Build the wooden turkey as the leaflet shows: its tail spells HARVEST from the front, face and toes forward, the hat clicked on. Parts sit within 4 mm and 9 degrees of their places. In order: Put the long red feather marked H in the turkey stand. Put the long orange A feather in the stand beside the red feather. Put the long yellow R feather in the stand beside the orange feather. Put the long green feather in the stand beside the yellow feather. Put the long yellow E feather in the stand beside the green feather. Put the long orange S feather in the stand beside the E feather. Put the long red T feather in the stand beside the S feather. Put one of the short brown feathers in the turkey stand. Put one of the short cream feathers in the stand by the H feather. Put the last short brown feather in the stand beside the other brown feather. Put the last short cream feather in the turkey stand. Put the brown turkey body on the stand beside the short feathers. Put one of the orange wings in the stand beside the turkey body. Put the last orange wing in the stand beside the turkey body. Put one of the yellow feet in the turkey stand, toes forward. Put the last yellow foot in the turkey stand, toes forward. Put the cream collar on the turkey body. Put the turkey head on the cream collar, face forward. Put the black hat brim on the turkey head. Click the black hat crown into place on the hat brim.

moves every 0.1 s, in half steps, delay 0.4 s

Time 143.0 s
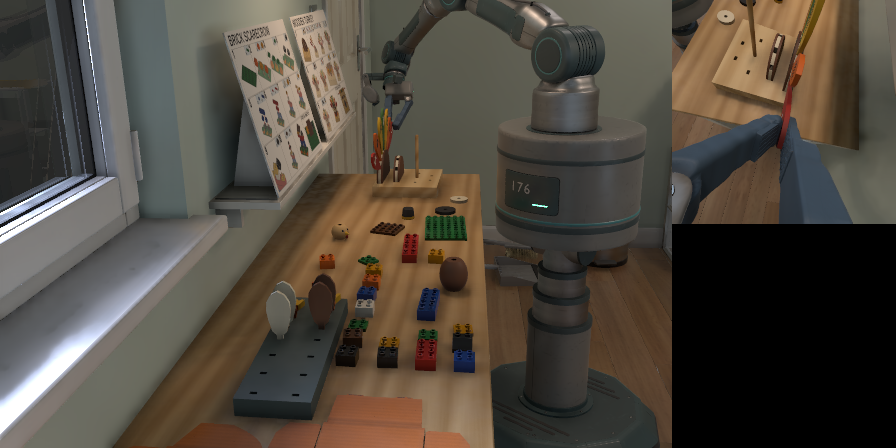C519 R538608804488583445402500521005e586506768

R496506479
R496508479
R496508479
R497508482
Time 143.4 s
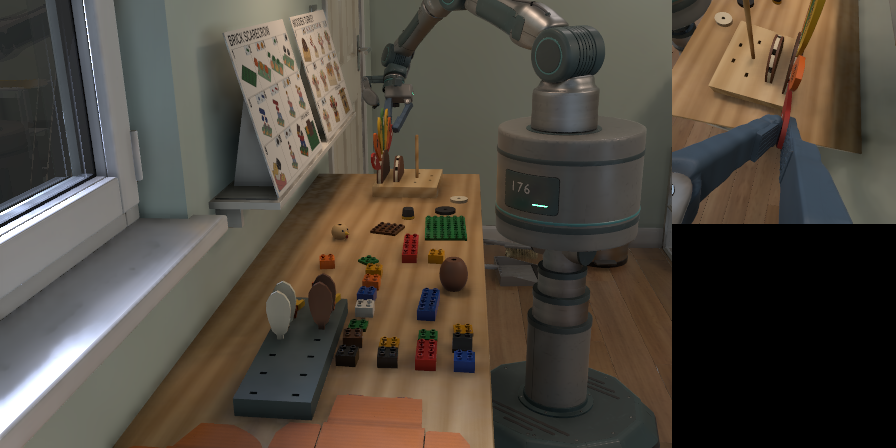C519 R538610801488582444402500522005e585506767

R498504485
R499502490
hold
R500500496500500500500
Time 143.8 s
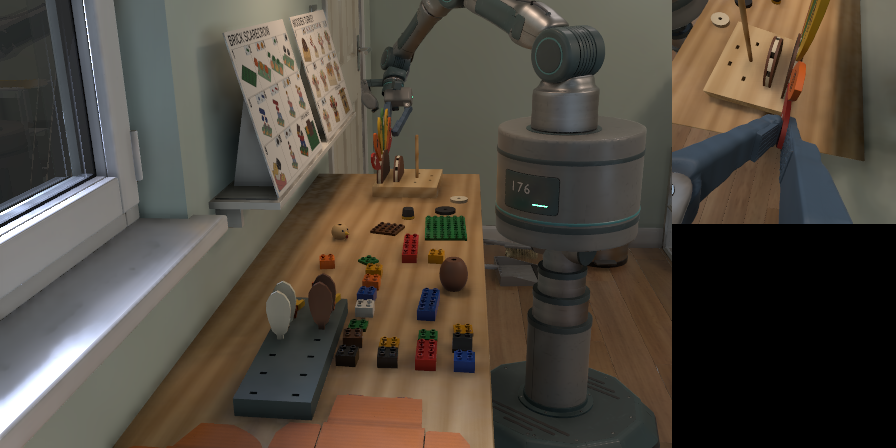C519 R537612798488582445402500522005e584504766

hold
R500500496500500500510
R500500496500500500509
hold
hold
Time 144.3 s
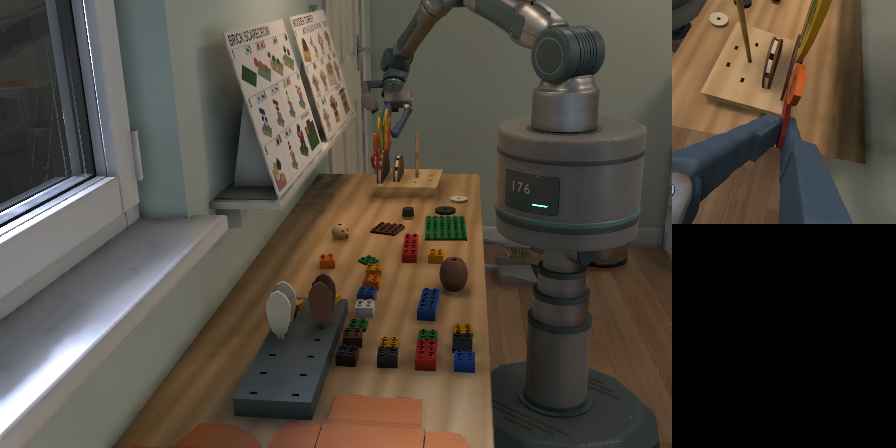C519 R537613797488582445402500522005e584504766

hold
hold
hold
hold
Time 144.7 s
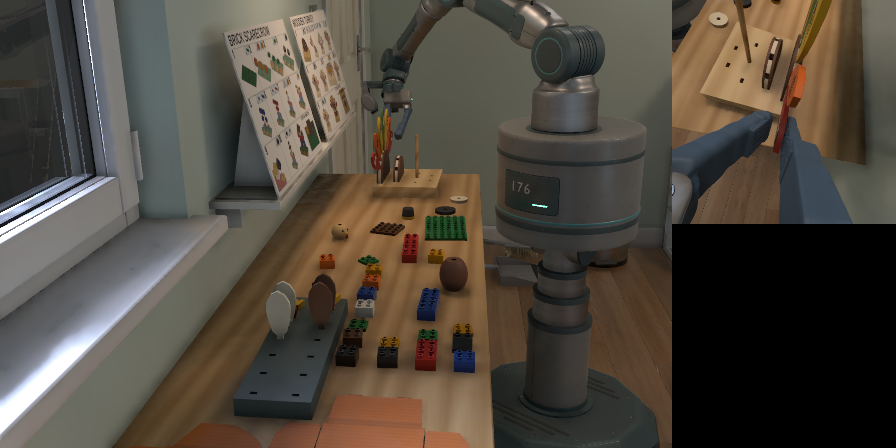C519 R536613796488582445402500522015e584504766

hold
hold
R502496501
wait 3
R499494502
R497488505
R499476513
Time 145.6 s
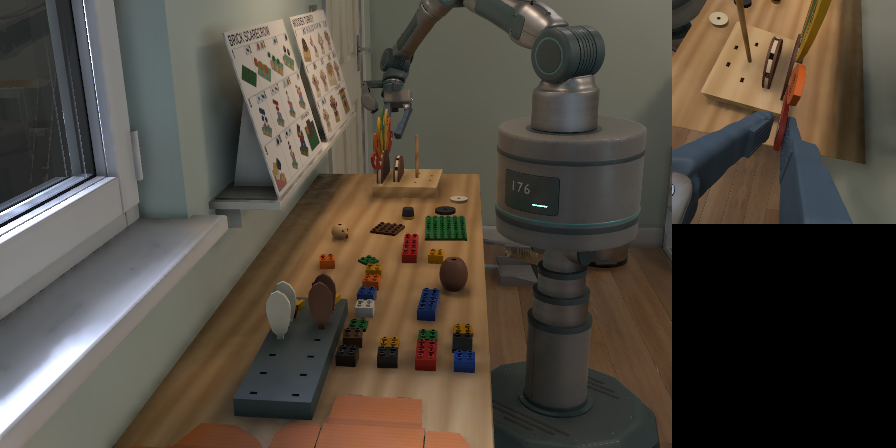C519 R537613797488582445402500522015e584504766

R503468518
R507462523
R511460521
R523448516
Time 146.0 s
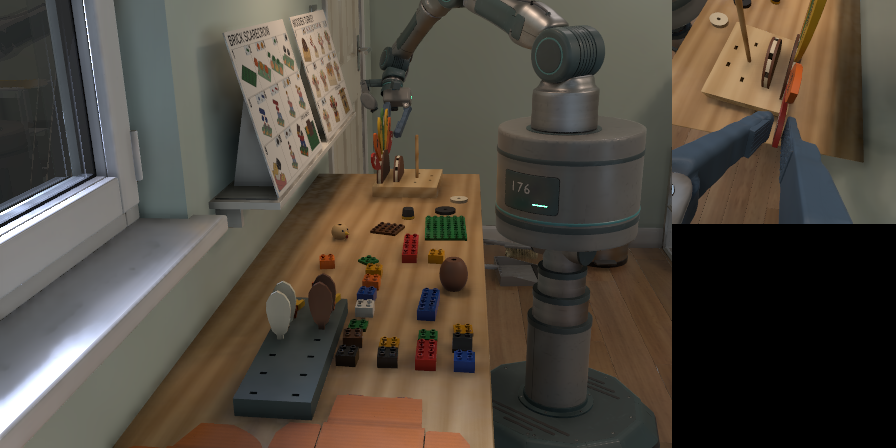C519 R536611798488582445402500522015e584504766

R537440509
R549438497
R552446487
R546454486
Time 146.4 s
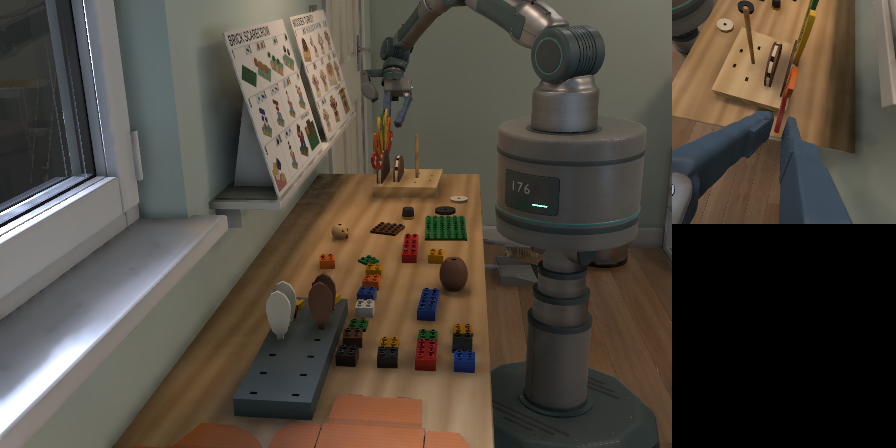C519 R538602803488582445402500522015e587502766

R537464490
R525474494
R515484495
R507490497
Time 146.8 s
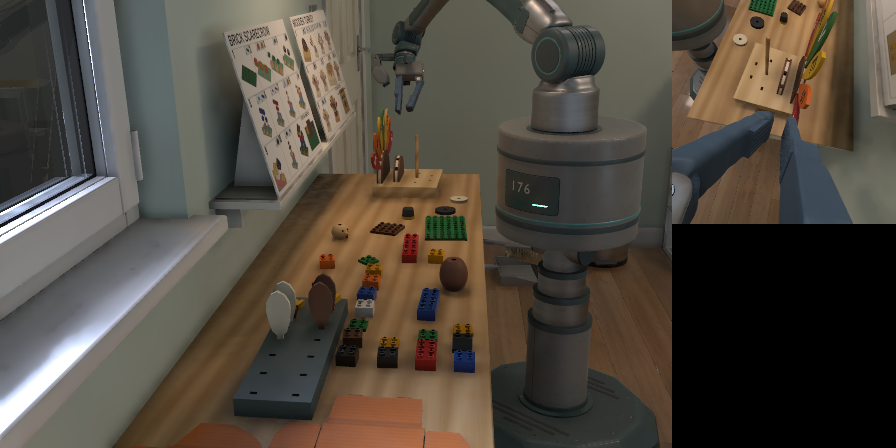C519 R548591802487583445403500522015e593491763

hold
hold
hold
B502502500
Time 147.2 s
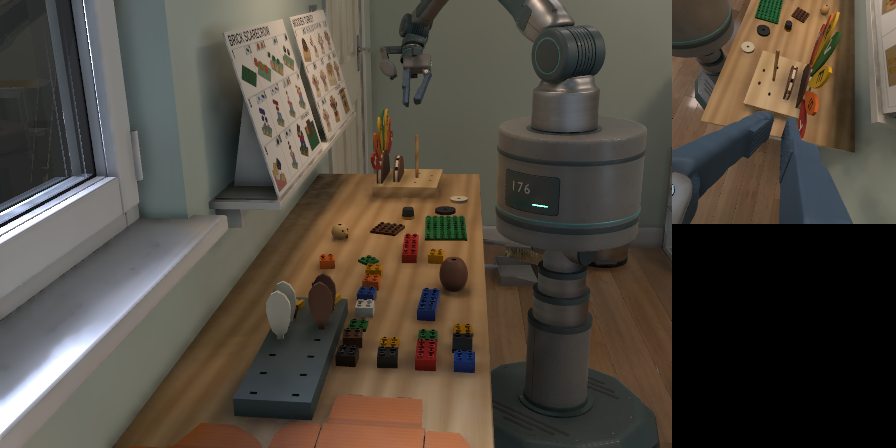C519 R552588801488582445403500522015e596487762

B509509500
B519519500
B529529500
B536537500
B541543500
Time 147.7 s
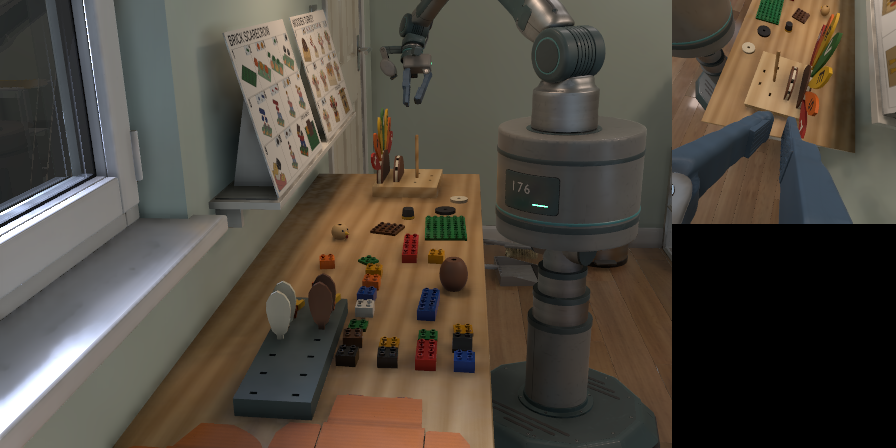C519 R552588800488582444402500522015e596487760

B544545500
B545545500
B542543500
B537538500
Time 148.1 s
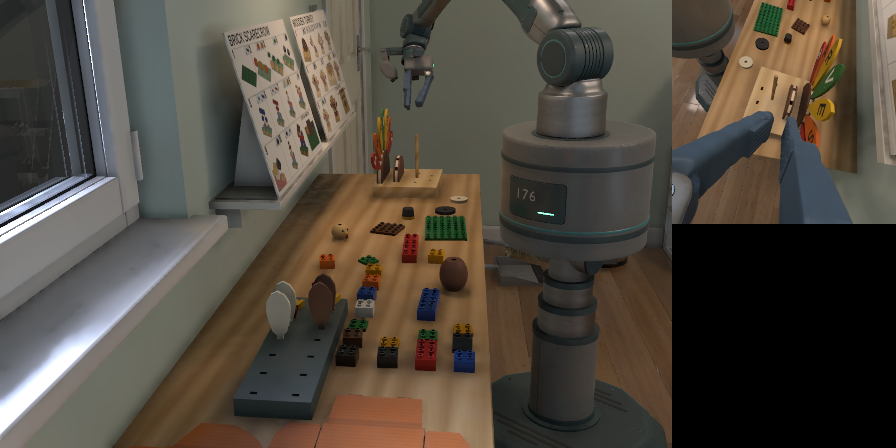C519 R551587779488582445402500522015e595487740

B529530500
B520520500
B510510500
hold
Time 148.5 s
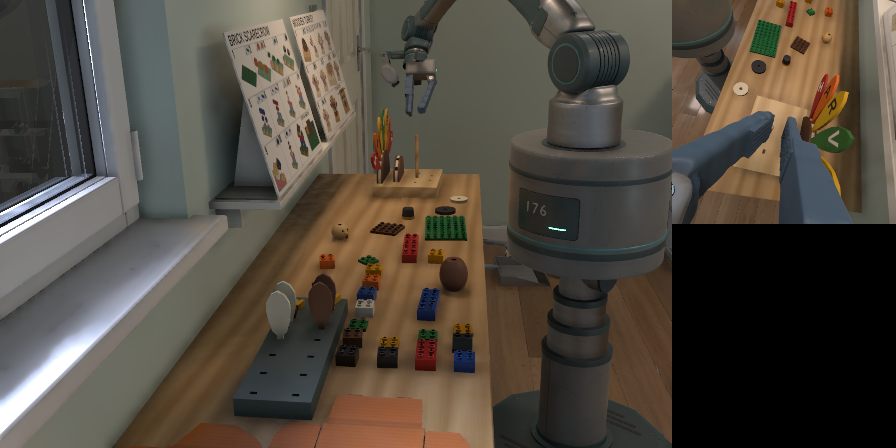C519 R550587754488582445402500522015e593488716

hold
hold
hold
hold
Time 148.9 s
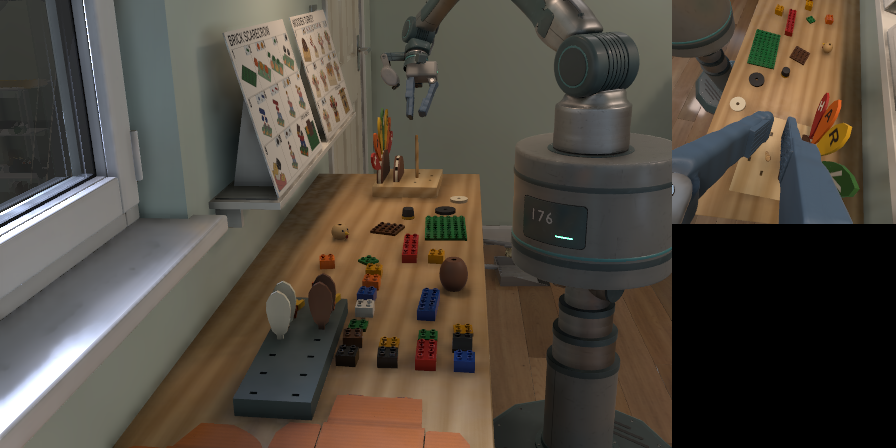C519 R549588747488582445402500522015e593488708

hold
R497498489
R494500475
R489500456502498501500
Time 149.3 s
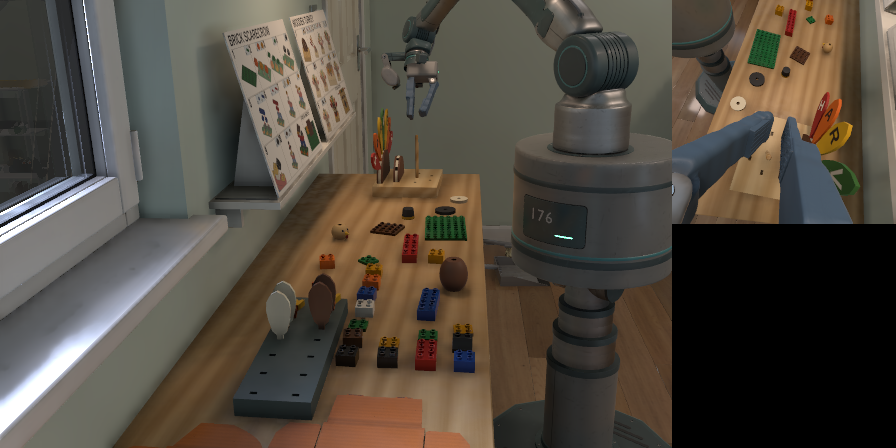C519 R549588747488582445402500522015e593487708

R484502438503494502500
R477502418507490507500
R472504401509484508500
R472504393511480509500
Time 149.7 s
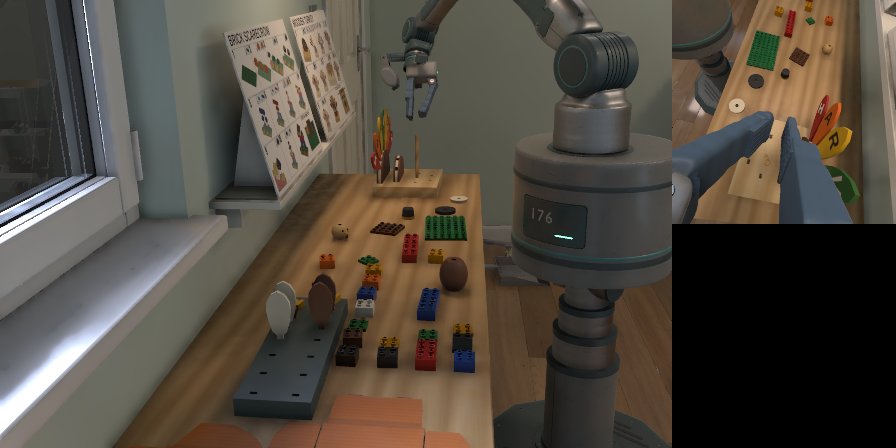C519 R548588743488582445402500522015e592485706

R470506392513480510500
R470506392512478512500
R473504392512478512500
R472504393513478510500
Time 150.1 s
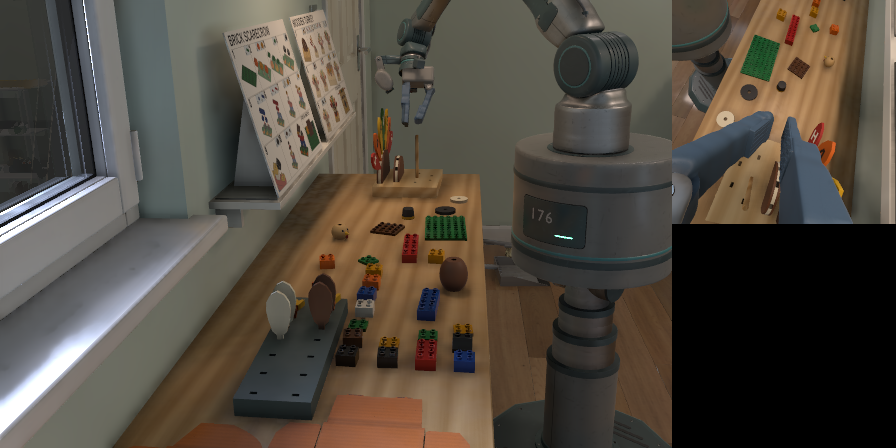C519 R543589724489585449401494511015e589474694

R472504393511478509500
R470506392511478509500
R470506392511478509500
R473504392511476509500
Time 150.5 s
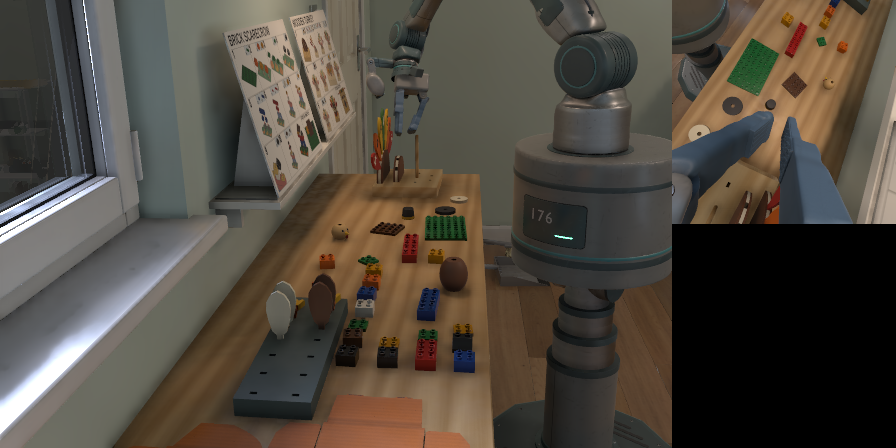C519 R536591701490589455401486494015e586465681

R473504392511476509500
R472504393511476509500
R472506393509478508500
R472506393510478506500
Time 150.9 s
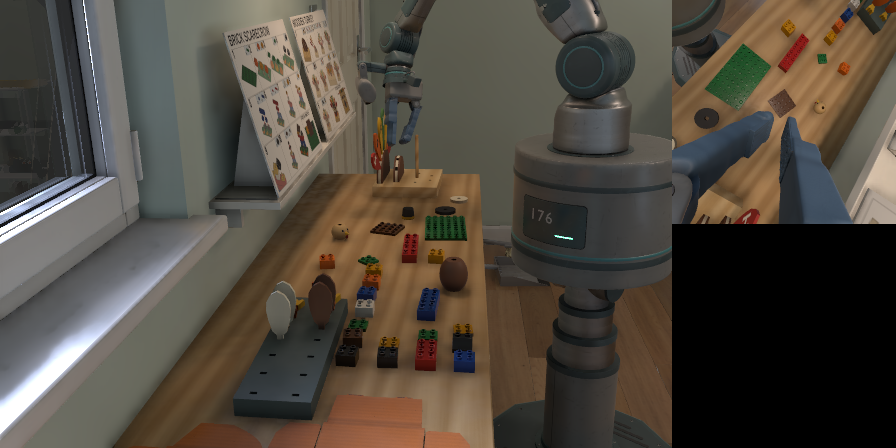C519 R530593679492592461405481476015e583460667

R472506393510476506500
R472504393509476508500
R472504393509476508500
R472504393509476505500
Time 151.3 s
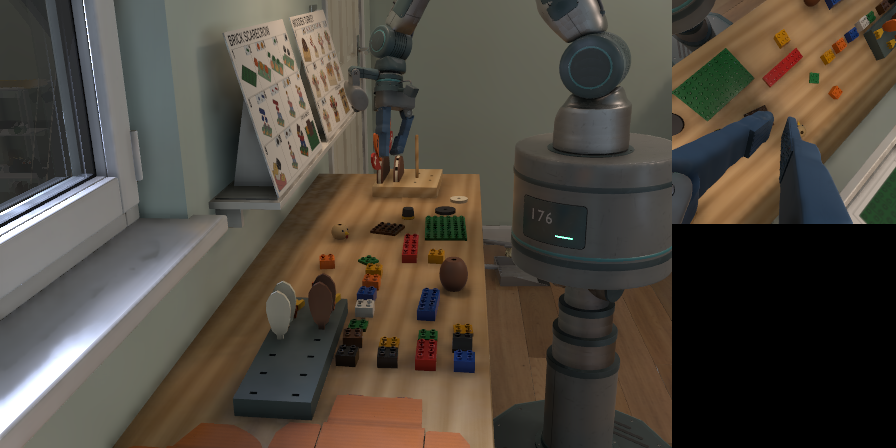C519 R523595656493594468411479459015e579457654

R472504393509476505500
R472504393509476505500
R472506393509476505500
R470506392510476504500
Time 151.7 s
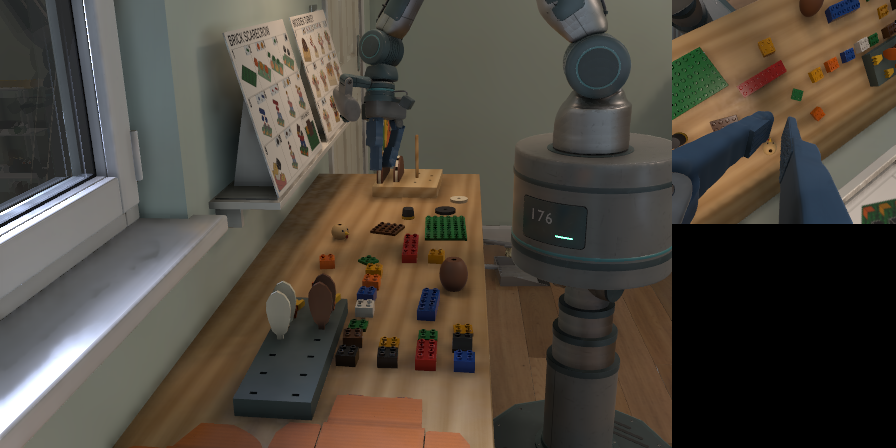C519 R517596634494596474421480442015e576457641

R472506393510474504500
R472506393510474504500
R472506393508476502500
R472506393508476502500
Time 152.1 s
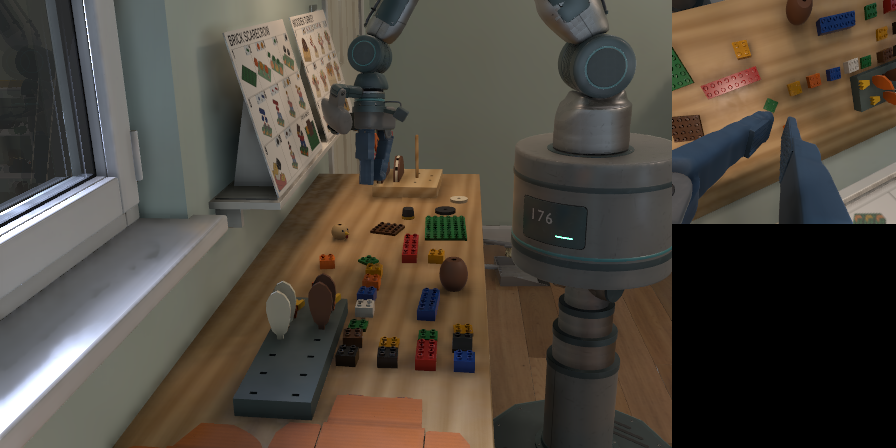C519 R510598612496598481433483427015e571459627

R471508395508474502500
R472508393508474502500
R472508393509476501500
R472510393509476501500
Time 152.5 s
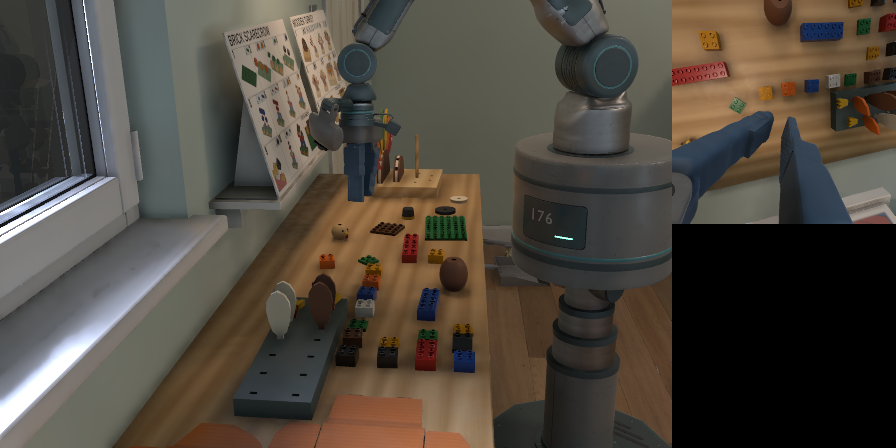C519 R504600589497599487448488415015e567464614

R472512393509474501500
R472512396507474500500
R475512400506478501500
R477512408504482500500
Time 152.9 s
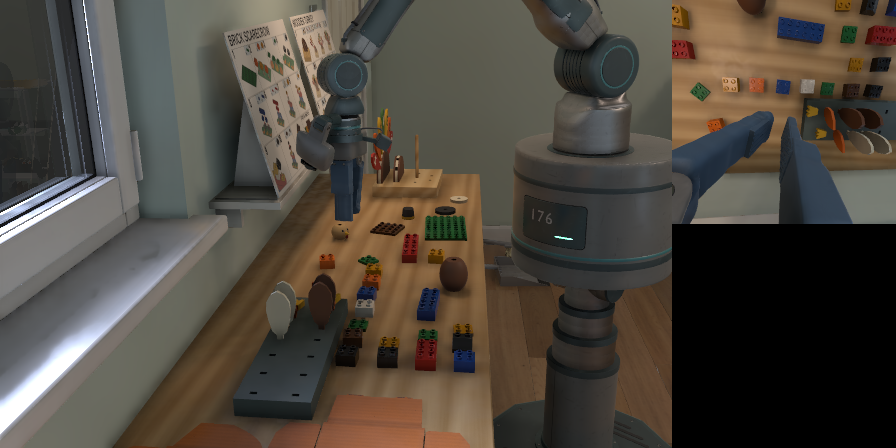C519 R497602567499600494465494407015e562473600

R481512420503488499500
R484514438500492500500
R489514453
R493512470
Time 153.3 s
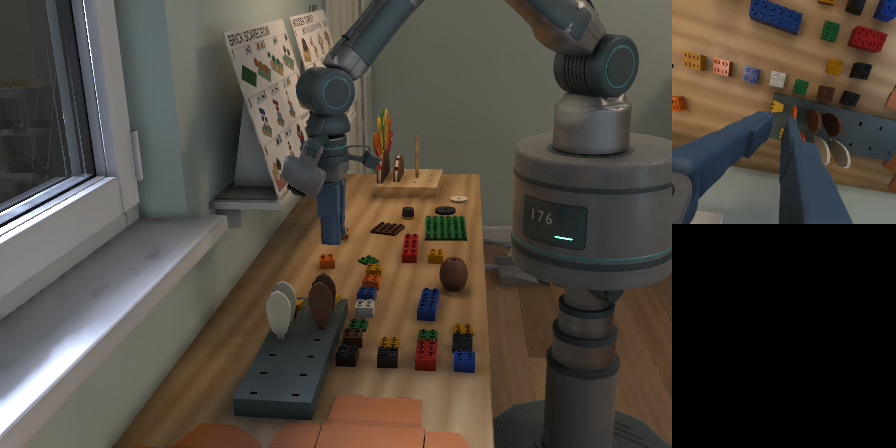C519 R491605546500600500480500402015e558485587

R496508483499500502500
R500504493
hold
hold
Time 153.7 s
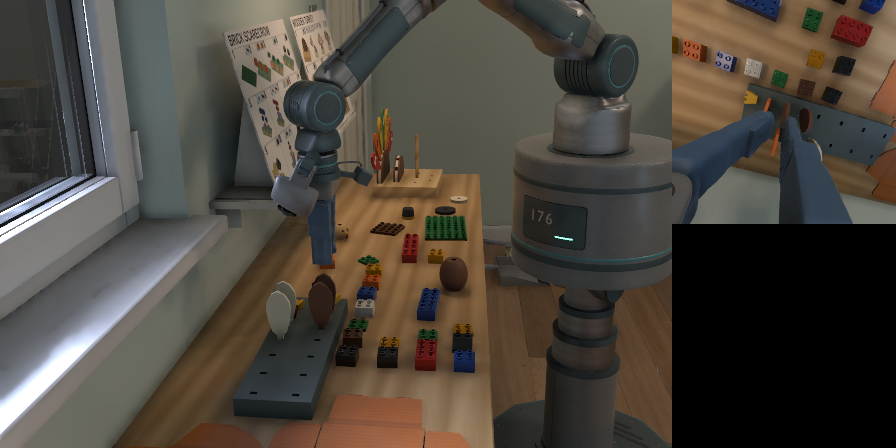C519 R488609535500600501484501401015e556494580

hold
hold
hold
R502496504
hold
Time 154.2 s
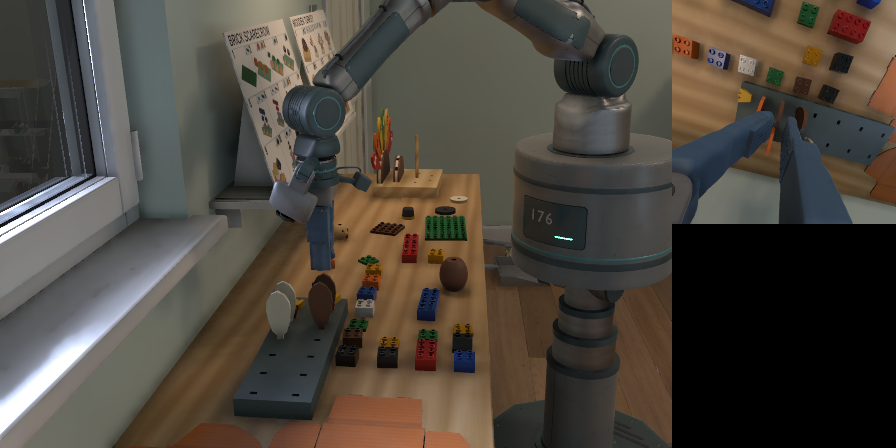C519 R488610534500600501484500401015e556495580

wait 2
R503504499
R504512500
R503524502
R503532502
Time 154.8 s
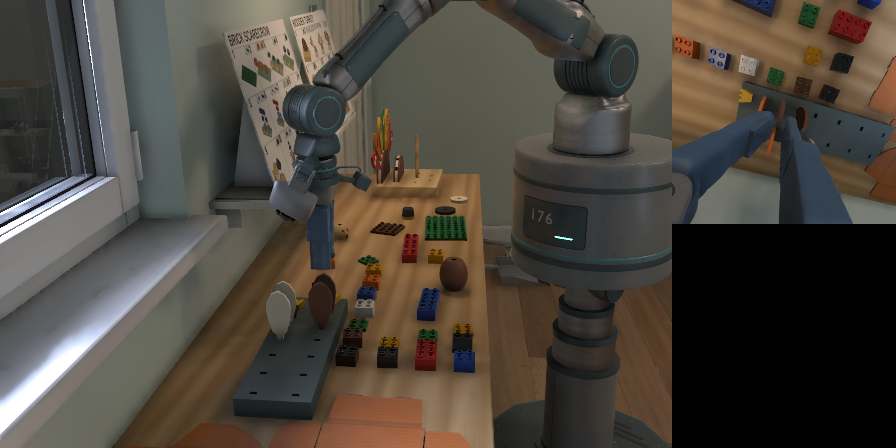C519 R488609535500600500484500401015e556494580

R502534504
R502528504
R503518507
R502510504
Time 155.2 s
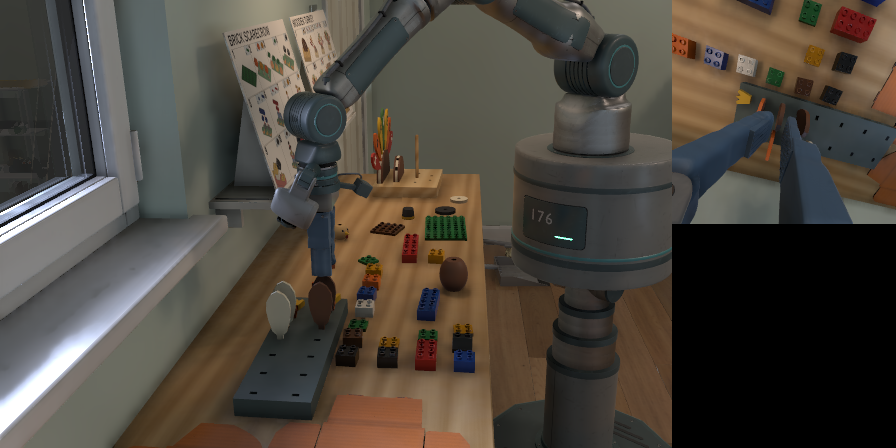C519 R488614535500600501484501401015e555497579

R502502504
R503500502
hold
hold
